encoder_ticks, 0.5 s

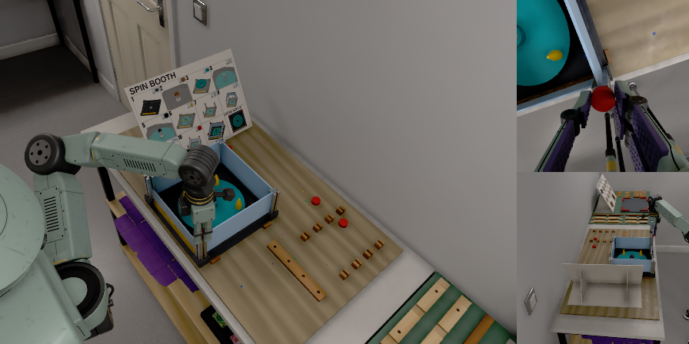R joints -76 114 59 123 53 100 -38, 548 24 168, 0 0 -100, -34 -94 0, 28. Torso joints 610. Base. Camera 240 -448 1023, 49 47 -74, 76 -64 9
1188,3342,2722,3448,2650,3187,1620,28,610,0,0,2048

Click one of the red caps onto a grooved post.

1187,3331,2740,3466,2667,3171,1616,18,610,0,0,2048
